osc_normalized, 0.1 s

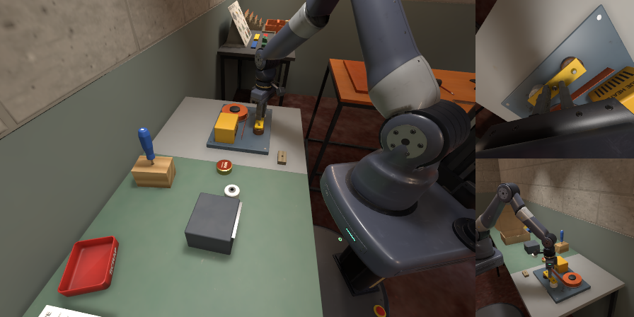R 248 -457 72, 0 1 -100, 71 71 1, 19. Base. Camera 485 276 534, -15 -72 -68, -98 17 3

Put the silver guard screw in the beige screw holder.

[0.000, 0.000, 0.000, 0.001, -0.001, -0.334, 0.66, 0.000, 0.000, 0.000]
